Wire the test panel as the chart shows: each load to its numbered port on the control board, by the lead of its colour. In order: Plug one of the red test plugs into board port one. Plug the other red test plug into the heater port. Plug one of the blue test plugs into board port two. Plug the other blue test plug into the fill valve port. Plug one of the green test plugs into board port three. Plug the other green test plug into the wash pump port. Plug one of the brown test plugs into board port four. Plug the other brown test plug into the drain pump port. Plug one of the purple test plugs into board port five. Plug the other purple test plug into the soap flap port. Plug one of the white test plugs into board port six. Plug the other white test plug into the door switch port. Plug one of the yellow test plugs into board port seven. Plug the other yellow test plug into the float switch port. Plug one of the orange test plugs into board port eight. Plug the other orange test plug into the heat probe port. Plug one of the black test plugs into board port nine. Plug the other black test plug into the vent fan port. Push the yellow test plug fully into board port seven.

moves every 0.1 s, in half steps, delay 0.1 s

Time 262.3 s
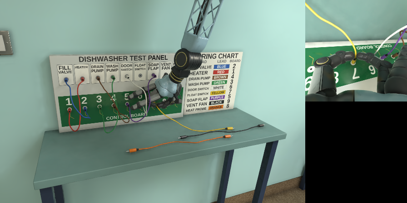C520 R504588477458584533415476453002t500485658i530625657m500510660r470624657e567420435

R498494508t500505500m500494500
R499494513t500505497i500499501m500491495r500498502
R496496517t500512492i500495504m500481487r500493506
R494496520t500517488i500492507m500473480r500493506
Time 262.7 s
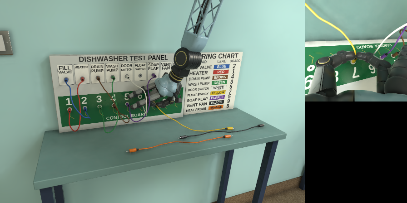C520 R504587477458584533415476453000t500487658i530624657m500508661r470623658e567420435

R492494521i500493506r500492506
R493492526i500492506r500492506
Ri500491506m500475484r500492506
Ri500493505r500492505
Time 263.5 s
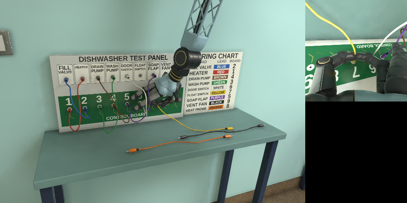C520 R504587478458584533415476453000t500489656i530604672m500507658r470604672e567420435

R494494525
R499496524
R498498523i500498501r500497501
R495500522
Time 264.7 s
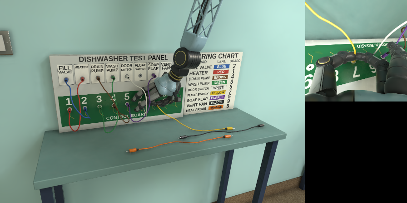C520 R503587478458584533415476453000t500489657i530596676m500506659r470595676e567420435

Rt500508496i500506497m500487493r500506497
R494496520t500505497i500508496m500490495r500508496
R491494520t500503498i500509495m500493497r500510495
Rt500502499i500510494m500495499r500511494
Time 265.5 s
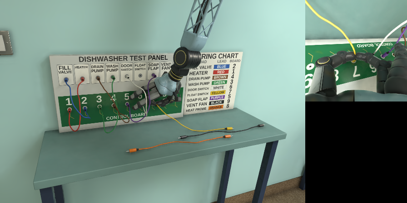C520 R503587479458584533415476453000t500487657i530612667m500508659r470612667e567420435

R496500509t500506498i500499500m500491496
R498502504t500506497i500499500m500490495
R498502501t500507497i500499501m500489495r500499501
R498500501t500506497m500490495
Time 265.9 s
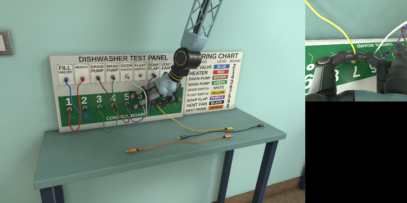C520 R503587478457584533415476453000t500488657i530612666m500507659r470613666e567420435

R500498500t500501498i500503498m500497497r500503498
Rt500493500i500509493m500508500r500509493
Rt500489501i500511491m500514501r500512491
Rt500489501m500514501
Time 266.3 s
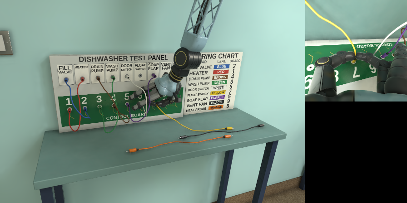C520 R503587478457584533415476453004t500484657i530619662m500512659r470618662e567420435

Rt500493500i500504496m500508500
Rt500497500m500503500
hold
R503496498498500501500
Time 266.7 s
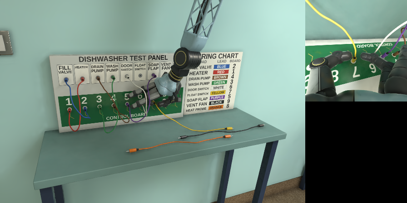C520 R503587478457584533415476453023t500476658i530624657m500522660r470625657e567420435

R508492495498502504500
R523486495495504508500
R538484497495506510500
R563482505494506513500e591490540
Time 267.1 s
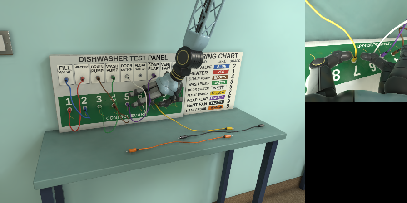C520 R506585477455584532415472455023t500475658i530624657m500522660r470625657e575418438

R584484513493506516500e600490539
R608488524493506516500e597490534
R623494531493504511500e587490526
R631498536495504508500e581492520
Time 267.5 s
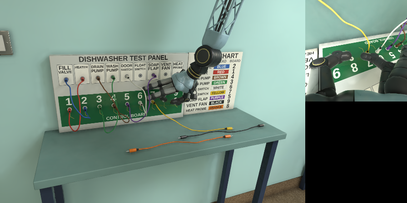C520 R525582481449580531416462461023t500475658i530624657m500522660r470625657e593415444

R631502536496508505500e586496519
R622504525496522500500e557492509
R612508512497536495500e513486494
R585512496495548492500e458486482
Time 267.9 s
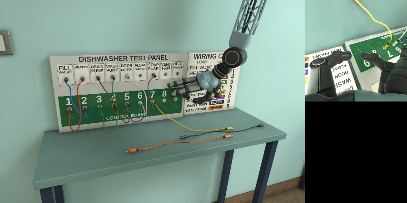C520 R551582487450580534414458472023t500475658i530624657m500522660r470625657e605413446

R566514484495554489500e417486470
R554514480494560487500e396488462
R548516475491564486500
R544516472489568486500
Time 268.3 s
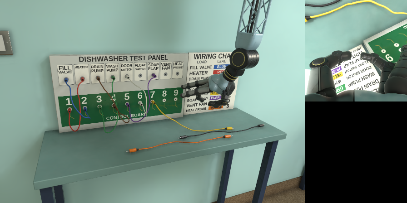C520 R566586485472585545407464510023t500475658i530624657m500522660r470625657e589412440

R546518471486572485500
R548518472485576488500
R550518471484578489500
R550520471481580493500
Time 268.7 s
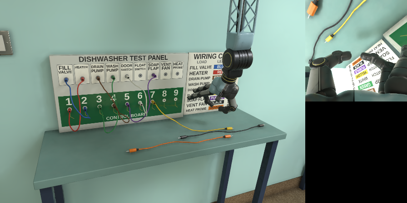C520 R578590479503590543423475559023t500476658i530624657m500522660r470625657e569413431

R546520471481580496500
R541522474483572499500
R532520480486558500500
R524520485488542500500
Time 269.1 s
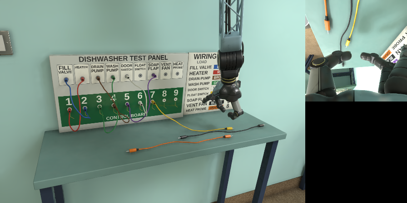C520 R589594473522595523465486592023t500476658i530624657m500522660r470625657e553420424

R514516491494528502500
R508514495497514499500
R503510498499506498500
R499506498
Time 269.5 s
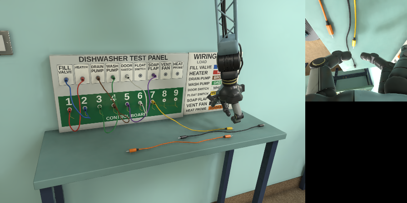C520 R592597471525596515482490598023t500476658i530624657m500522660r470625657e548425423

R497500499500500500500
hold
hold
R499510498498502494500t500499500m500501500
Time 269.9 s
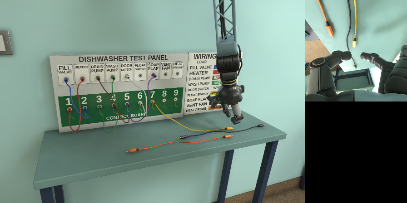C520 R592598471526596515482490598023t500476658i530624657m500522660r470625657e548425423

R496518500497504488500t500495500m500505500
R489526497498506482500t500492500m500508500
R488528500499506479500t500490501m500509500e393604423
R490532499498506475500e403612424
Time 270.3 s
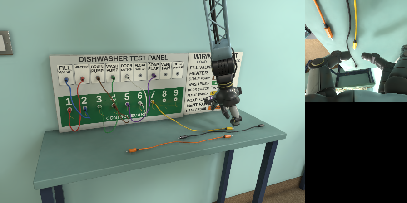C520 R591601471535593512485493599034t500470658i530624657m500528660r470625657e530441411

R491532501497506476500t500496500e426604438
R493534500499506479500e444594448
R497530499499504487500
R499524498t500498500m500499500
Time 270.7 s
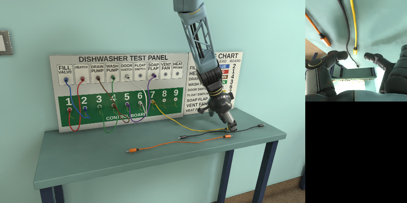C520 R590608471549587509489496599044t500465658i530624657m500532660r470625657e518460401

R500518500t500502500m500495500
R500514500t500503500
R498514501t500506501m500495500
R498512501500500500500t500500501m500495500
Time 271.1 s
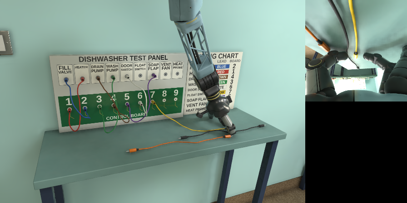C520 R590610471550586509489496599039t500466656i530626655m500529660r470625657e517461401

Rm500495500
Rm500495500
R499510503502498499500m500495500
Rm500495500
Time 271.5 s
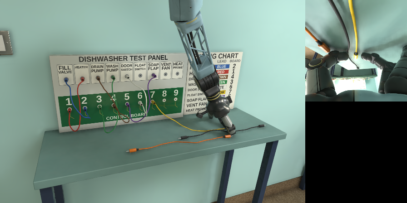C520 R590610471550586510489495599031t500468655i530626655m500522660r470625657e517461401

Rm500495500
Rm500495500
R498510501m500495500
R498510501502500499500m500495500
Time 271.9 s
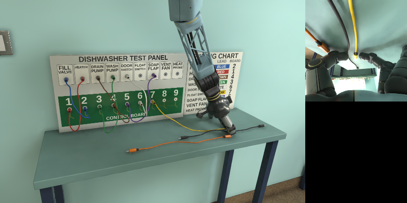C520 R590610471550586510488495599025t500468655i530626655m500516660r470625657e517461401

Rm500495500
Rm500495500
Rt500498503m500495500
Rm500495500
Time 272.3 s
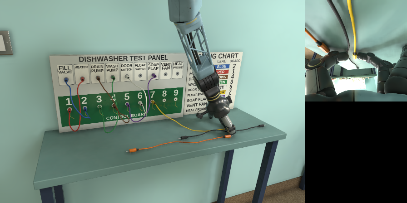C520 R590610471550586511488494599019t500468655i530626656m500510660r470625657e517461400

Rm500495500
Rm500495500
R498504501t500505503m500498499
R498498501503500501500t500511500i500496504m500491494r500498502
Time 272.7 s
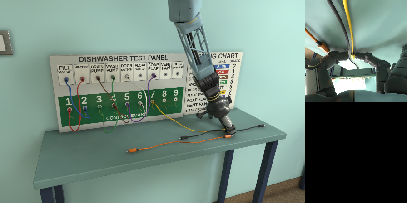C520 R590610471550586511488494599013t500468655i530626656m500505660r470625657e517461400

R499488503t500517497i500493506m500483488r500494505
R501474502t500519493i500493506m500477483r500492507
R502456499t500519491i500492506m500477483r500492506
R502444499t500520490i500492506m500476483r500492506
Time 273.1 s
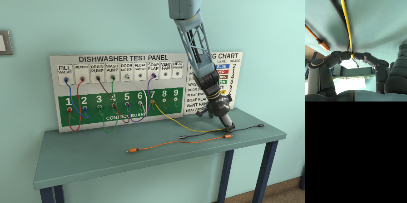C520 R590606471550586512488493599005t500474658i530619662m500502658r470618662e517456399

R500458500i500492506r500492506
Ri500492505r500492505
Ri500492505m500475481r500492505
Ri500492505
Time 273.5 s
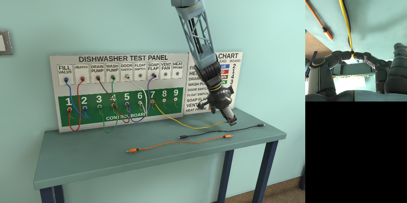C520 R590599471550586512488493599004t500475659i530610668m500503660r470610669e518452398

Ri500492505r500494503
Ri500492504m500475480
Ri500494503r500495503
R501500502i500496502r500495502
